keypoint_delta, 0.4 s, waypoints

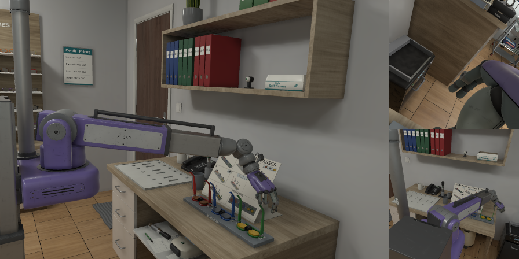R 289 442 1062, 12 99 11, 55 2 -84, 57, tips 19 10 123, 24 82 123, 7 82 123, -9 31 78, -18 32 70. Base. Camera 618, 1 15 99, 100 -4 0

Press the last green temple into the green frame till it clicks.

R479490533504502490500498498t497502500i500500500m500500500r500500499l500501500 B500499500
